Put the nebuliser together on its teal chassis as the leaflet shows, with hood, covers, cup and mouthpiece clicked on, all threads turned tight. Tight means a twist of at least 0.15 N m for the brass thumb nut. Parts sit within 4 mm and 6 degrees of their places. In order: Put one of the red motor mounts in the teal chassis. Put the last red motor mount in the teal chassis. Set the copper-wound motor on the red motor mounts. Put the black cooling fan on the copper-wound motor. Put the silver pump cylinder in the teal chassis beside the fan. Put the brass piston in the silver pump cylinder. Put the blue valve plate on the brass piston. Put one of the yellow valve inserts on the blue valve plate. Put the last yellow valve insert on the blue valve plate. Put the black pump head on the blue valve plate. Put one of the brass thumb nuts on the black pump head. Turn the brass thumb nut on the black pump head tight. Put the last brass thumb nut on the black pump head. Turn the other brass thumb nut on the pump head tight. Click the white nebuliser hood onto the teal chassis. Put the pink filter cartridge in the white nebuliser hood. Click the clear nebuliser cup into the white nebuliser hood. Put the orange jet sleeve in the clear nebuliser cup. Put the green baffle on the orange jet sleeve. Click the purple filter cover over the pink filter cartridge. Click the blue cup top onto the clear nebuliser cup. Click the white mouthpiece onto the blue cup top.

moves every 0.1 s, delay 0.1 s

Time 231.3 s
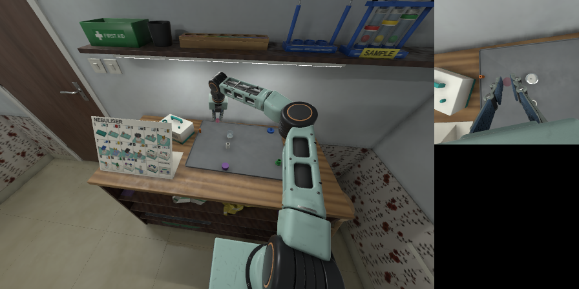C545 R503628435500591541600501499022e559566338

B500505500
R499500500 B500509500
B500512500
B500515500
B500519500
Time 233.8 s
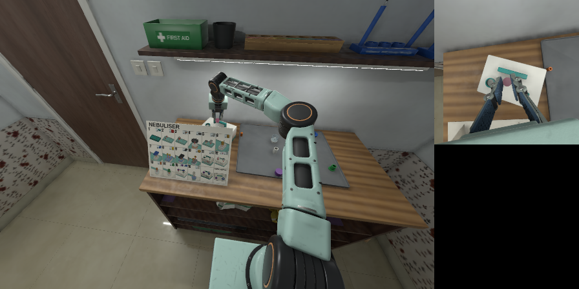C545 R503628435500591541600501499022e557566339

B500523500
B500520500
B500517500
B500514500
B500510500
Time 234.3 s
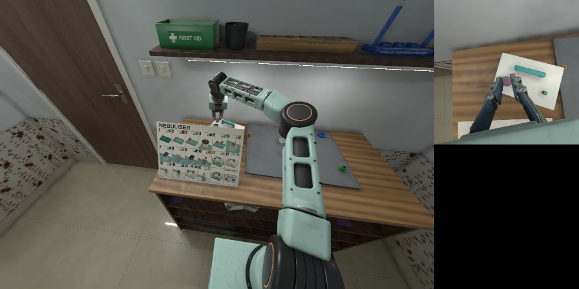C545 R503628435500591541600501499022e558566338

B500506500
B500503500
hold
hold
R500508500
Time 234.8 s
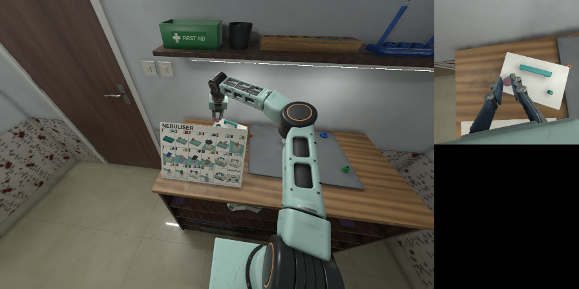C545 R503628435500591541600501499022e559566338

R501514500
R500511501
hold
hold
hold
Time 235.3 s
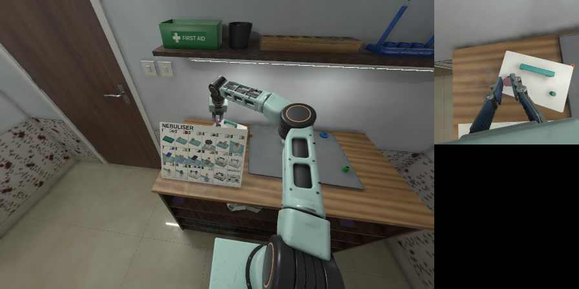C545 R503632435500591541600501499022e559567339

R503505500
R505509500500500499500
R504509500
R501506500
R499505500
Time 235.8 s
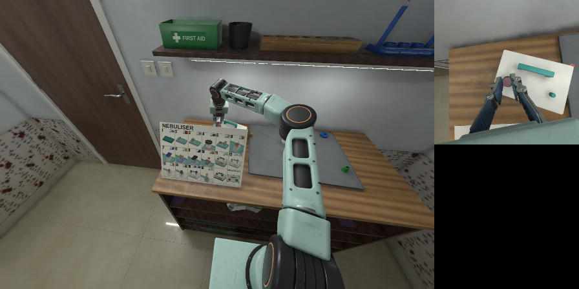C545 R504635435500591541600500499022e560568339

R499505500
R500505500
hold
R500501500
hold
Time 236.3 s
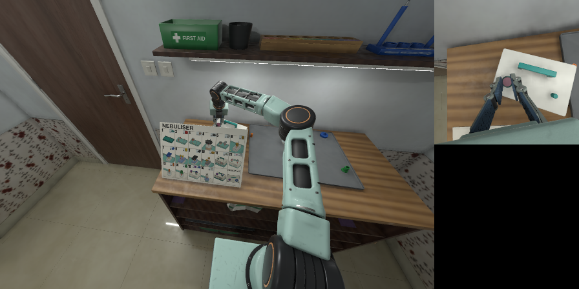C545 R504637435500591541600500499022e560569339

hold
R500502499
R500503499
R500503500
R500502500500500500511
R500501500
hold
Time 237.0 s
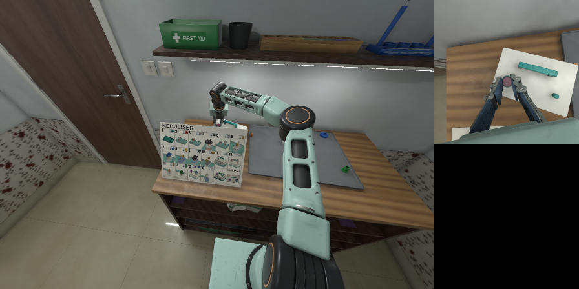C545 R504638435500591541600500499025e560569339

hold
hold
hold
R500489500e501498499
R503478500e502492497
R517479498499502500503e510491494
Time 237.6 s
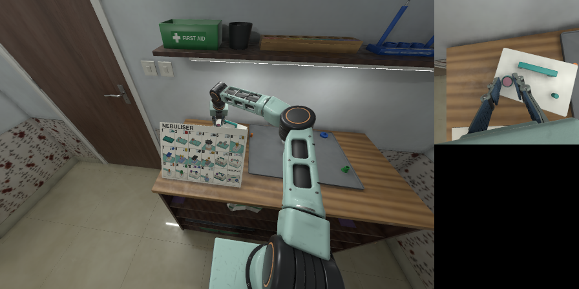C545 R504635435500591541600500499033e560568338

R533487496499505500509e520493492
R546494495498506500500e527494489
R552497493498506500506e530495487
R553499493498507500500e530496486
R555500493497507501506e529498485
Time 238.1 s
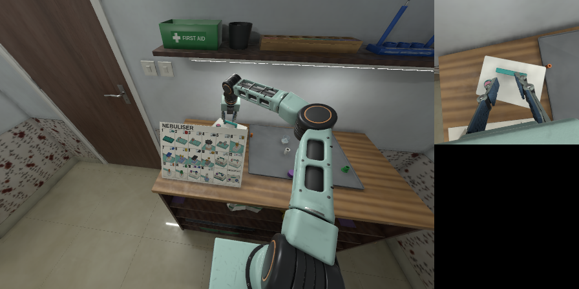C545 R526629432504592539599500490048e575564332

R554502493497507501500e527499485
R554503493498507500505e525500485
R554504493498507500500e523501486
R555504493497508500506e521503486
R555505493497508500500e520503485
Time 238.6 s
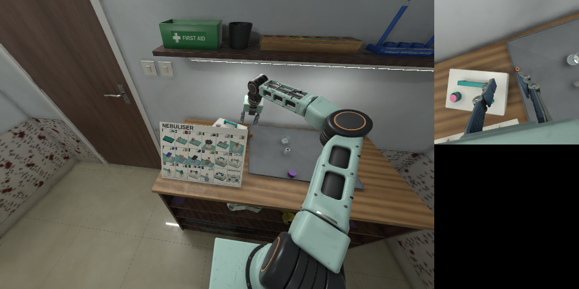C545 R556631428508594534597501476060e589565323

R553506493498507500500e518504487
R555507493498507500500e517505487
R554508493498507500500e515506489
R554510493498507500500e514507489
R554512493498507500500e512509491
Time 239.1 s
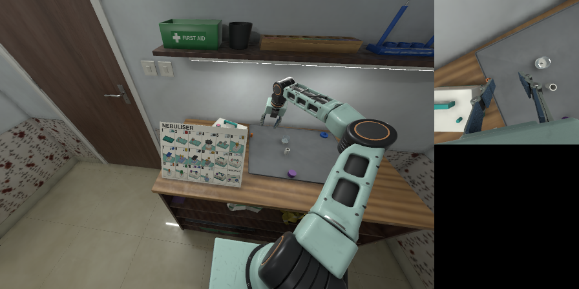C545 R586635423511595529593500463064e598568316

R552515493498507501500e510511494
R549517493498507500500e508512496
R535518495499505500500e506512498
R521518497
R510511499500501499500
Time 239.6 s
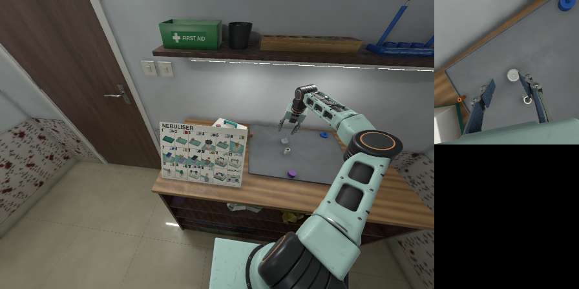C545 R610643419512596525588501453064e602575314

hold
hold
hold
R501509499
R503517497500501500500
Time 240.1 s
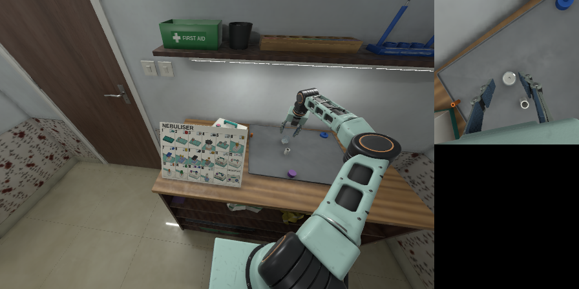C545 R612646419513596525588500453064e602575314

R503520498
R500518500
R499516500
R499511500
R500506500e501507501
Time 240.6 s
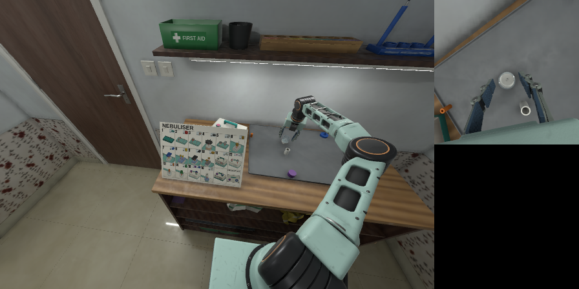C545 R613655418514596524588500452064e603579314

R500504499
hold
hold
hold
R500500501499500500460
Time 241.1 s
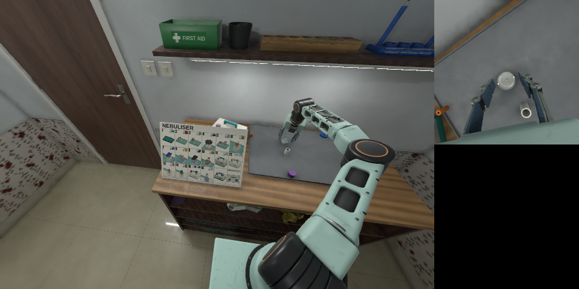C545 R613657418514596525588500452064e603580314

R500500501499500500460
R499500500500500500460
R500500499501500500460
R501500500500500500460
R500500501500500500490
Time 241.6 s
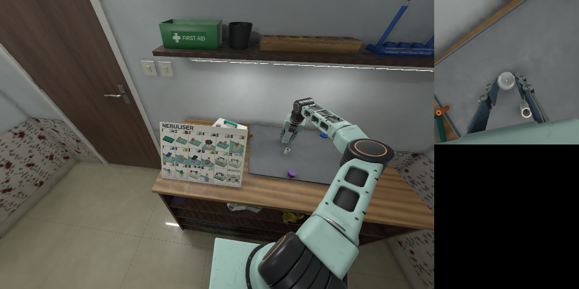C545 R613657418514596524588500452041e603580314

R499500500500500500490
R500500500500500500490
hold
hold
hold
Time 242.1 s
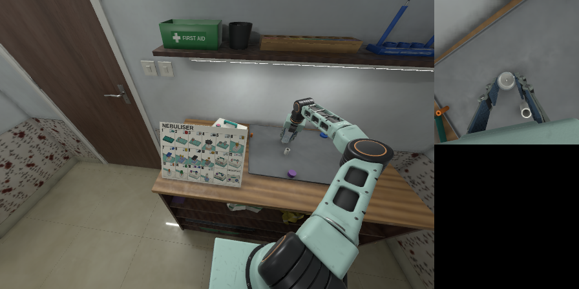C545 R613657418514596524588500452041e603580315

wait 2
R500490500
R498480500
R491472499
R482470500500501500500
R471471500500503500500e494483502
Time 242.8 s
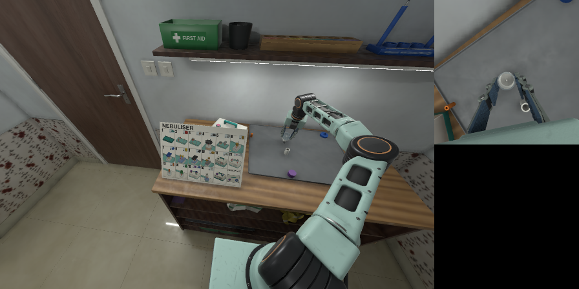C545 R610648418514596524588500452041e602574314

R460474500500503500500e491484505
R455478500499503500500e487484508
R454481499499503500500e486485509
R453484500500504501500e486488509
R452486500500504501500e484488509
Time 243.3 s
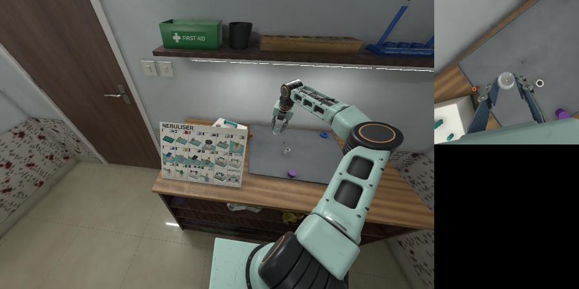C545 R587635419516596523585499447041e596565317

R451488500500503500500e481489512
R450489499500503500500e479489513
R450490499500504501500e478492514
R451491500500504501500e476494515
R451492500500503500500e474495515
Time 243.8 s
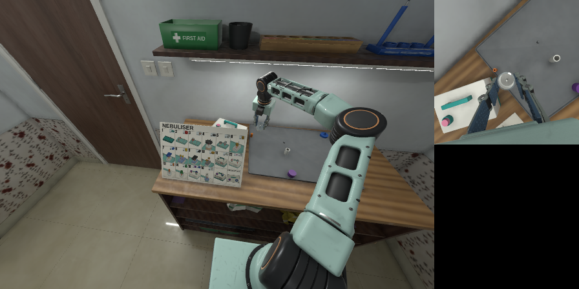C545 R562629419517596523581500441041e587560323

R449493500500503500500e472496515
R451495500500503500500e471497515
R454497500500503501500e471498514
R466503500500502501500e479502511
R480508499500501500500
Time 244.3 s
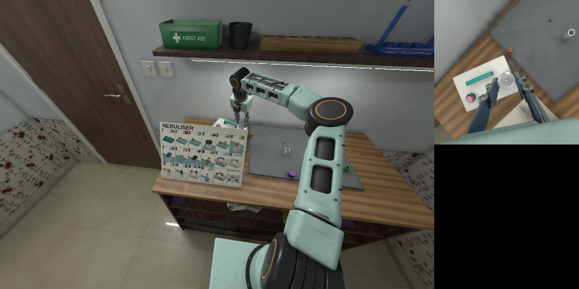C545 R533626419518596522577500436041e569559332

R492507500
R498503500
hold
hold
R500504500
